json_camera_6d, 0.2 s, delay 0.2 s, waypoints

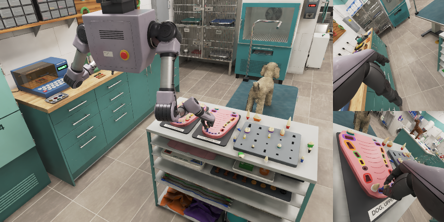R 262 102 1448, 8 84 54, 98 -15 10, 1, tips 15 35 125, 21 57 126, 5 45 62, -12 43 56, -28 40 51. L -384 -313 1758, 5 85 52, -36 50 -79, 96, tips 15 12 123, 26 -105 124, 5 -106 125, -16 -106 122, -40 -102 103. Base. Camera 922, -5 -85 -52
{"right": {"position": [0.262, 0.102, 1.448], "rotation": [-0.169, -0.524, 0.835, 0.983, -0.155, 0.101], "gripper": 0.001, "thumb": [0.015, 0.035, 0.125], "index": [0.021, 0.057, 0.126], "middle": [0.005, 0.045, 0.062], "ring": [-0.012, 0.043, 0.056], "little": [-0.028, 0.040, 0.051]}, "left": {"position": [-0.384, -0.313, 1.758], "rotation": [0.931, 0.145, -0.334, -0.360, 0.501, -0.787], "gripper": 0.096, "thumb": [0.015, 0.012, 0.123], "index": [0.026, -0.105, 0.124], "middle": [0.005, -0.106, 0.125], "ring": [-0.016, -0.106, 0.122], "little": [-0.040, -0.102, 0.103]}, "base": [0.000, 0.000, 0.000]}

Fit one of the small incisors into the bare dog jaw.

{"right": {"position": [0.262, 0.114, 1.456], "rotation": [-0.171, -0.524, 0.835, 0.983, -0.152, 0.106], "gripper": 0.000, "thumb": [0.019, 0.052, 0.119], "index": [0.020, 0.040, 0.118], "middle": [0.005, 0.044, 0.063], "ring": [-0.012, 0.043, 0.056], "little": [-0.028, 0.040, 0.051]}, "left": {"position": [-0.384, -0.313, 1.758], "rotation": [0.931, 0.145, -0.334, -0.360, 0.501, -0.787], "gripper": 0.096, "thumb": [0.015, 0.012, 0.123], "index": [0.026, -0.105, 0.124], "middle": [0.005, -0.106, 0.125], "ring": [-0.016, -0.106, 0.122], "little": [-0.040, -0.102, 0.103]}, "base": [0.000, 0.000, 0.000]}
